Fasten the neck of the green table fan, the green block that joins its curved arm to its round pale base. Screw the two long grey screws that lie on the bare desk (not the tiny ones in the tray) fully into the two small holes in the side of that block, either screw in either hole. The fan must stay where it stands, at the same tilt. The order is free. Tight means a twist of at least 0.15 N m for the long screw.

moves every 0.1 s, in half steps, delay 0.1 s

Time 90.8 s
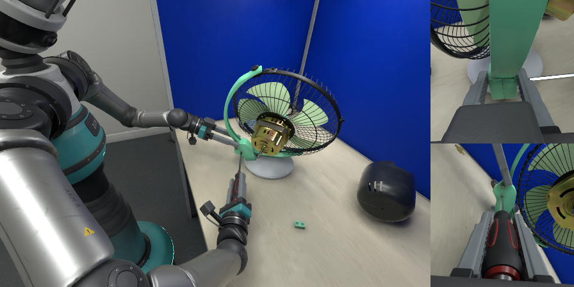C536 R517608359518502598568428489030e472560267 L519603399592535484483500401038e406596441

R500500500491498452500
R500500500485496411500
R500500500490498433500
R501500502496500476500
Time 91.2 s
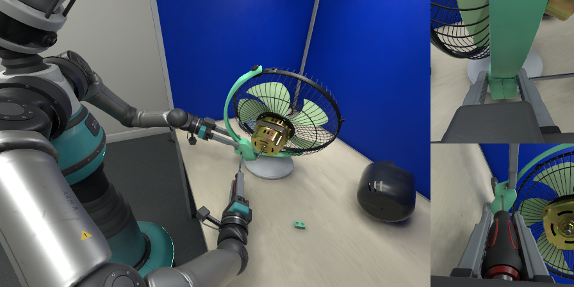C536 R517609359517503598536407497030e471561267 L519603399592535484483500401038e406596441

hold
hold
hold
R502500506
R502500510
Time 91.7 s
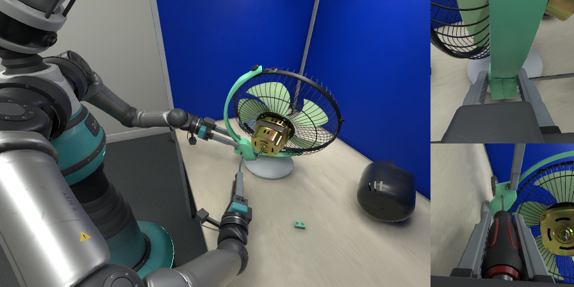C536 R517609359517504598531405498030e470561267 L519603399592535484483500401038e406596441

R502498514502502510500
R502498514508502551500
R501498513517504595500
R501498513522504616500
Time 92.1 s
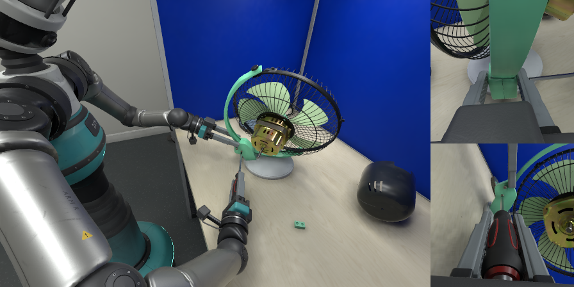C536 R518609359518503598552415493030e471561267 L520603400592535483482500402038e406595441

R503496512521504621500
R503496512522504623500
R503496512522504623500
R503498512522504623500
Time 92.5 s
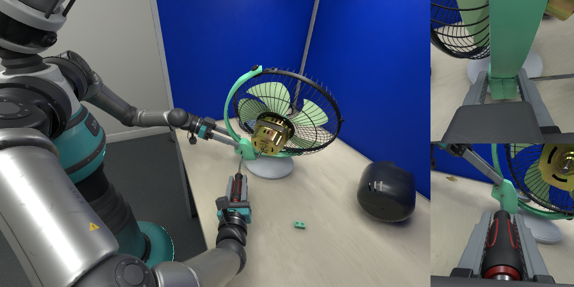C536 R518609359520501598598499480030e473559269 L520603400592535483482500402038e406595441

R503496512522504623500
R502498510522504623500
R502498510521504621500
R502498510521504621500
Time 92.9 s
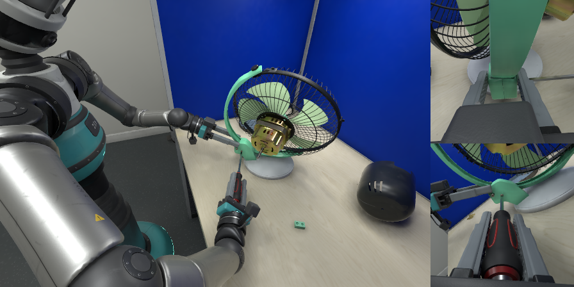C536 R518609360522502598570570483030e475557269 L520603400592535483482500402038e406595441

R502498510522506623500
R502498510522506623500e506488504
R502498510521504615500e500498500
R500498504514504572500
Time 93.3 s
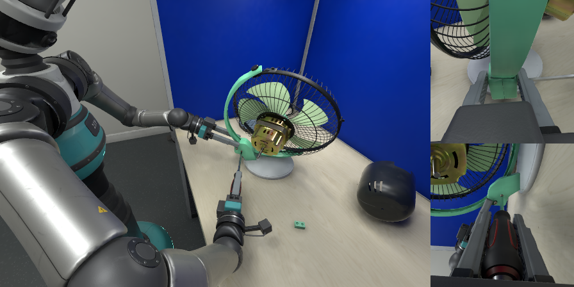C536 R518609360523505597490599498030e476554270 L520603400592535483482500402038e406595441

R499498498504502520500
R499496498494498459500
R499496498486496408500
R500496500482496387500
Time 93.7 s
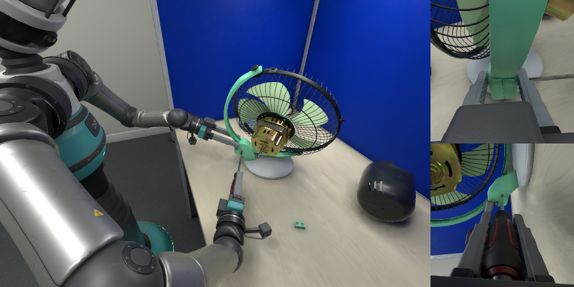C536 R518609359523505597493600497030e475554269 L519603399592535484483500401038e406596441

R500496500482496382500
R500498500482496382500e496512500
R498498501481496380500
R498498501481496380500
